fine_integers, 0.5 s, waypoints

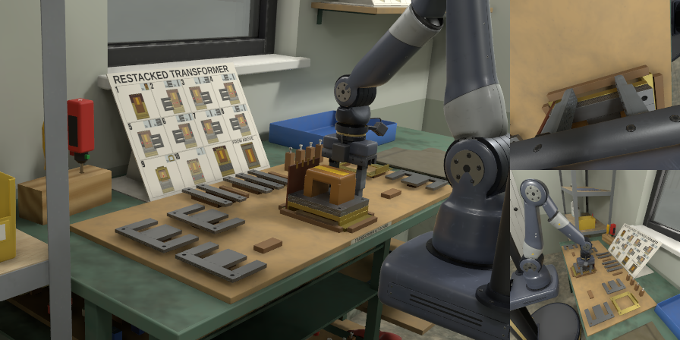R 369 -44 929, -1 1 -100, -100 0 1, 54. Base. Camera -356 1169 1375, 60 -75 -28, -77 -64 6
36888,-4437,92943,-22168,22256,209,5367,0,0,0

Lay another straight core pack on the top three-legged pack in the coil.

38929,-7137,95858,-18717,25266,84,5367,3,5,2
